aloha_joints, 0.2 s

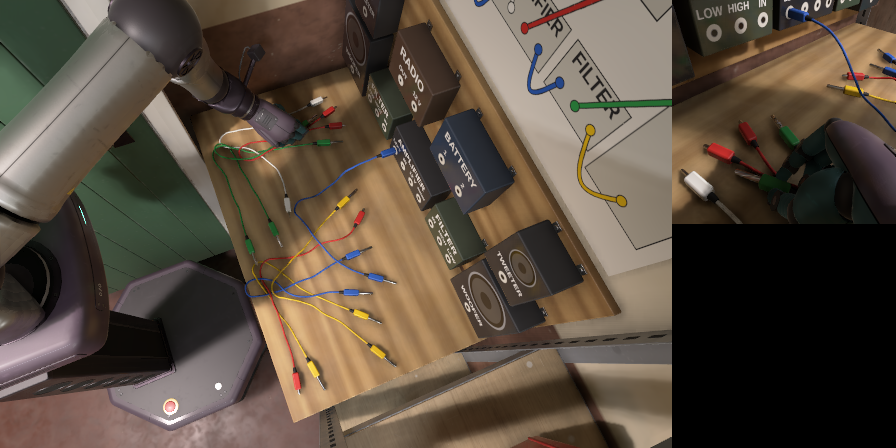R joints -28 80 21 82 77 -61 17, 554 271 16, 49 21 -85, 40 -92 0, 0, tips 16 41 124, 16 63 125, 6 44 72, -10 40 64, -21 39 58. Torso joints 840. Base. Camera 404 -234 892, 15 27 -95, 92 -38 4
[-0.494, 1.403, 0.373, 1.428, 1.348, -1.070, 0.289, 0.00, 0.016, 0.041, 0.124, 0.016, 0.063, 0.125, 0.006, 0.044, 0.072, -0.010, 0.040, 0.064, -0.021, 0.039, 0.058, 0.840, 0.000, 0.000, 0.000]

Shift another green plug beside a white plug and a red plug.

[-0.494, 1.403, 0.375, 1.428, 1.350, -1.066, 0.287, 0.00, 0.018, 0.061, 0.115, 0.019, 0.041, 0.117, 0.006, 0.044, 0.069, -0.010, 0.040, 0.061, -0.020, 0.039, 0.056, 0.839, 0.000, 0.000, 0.000]
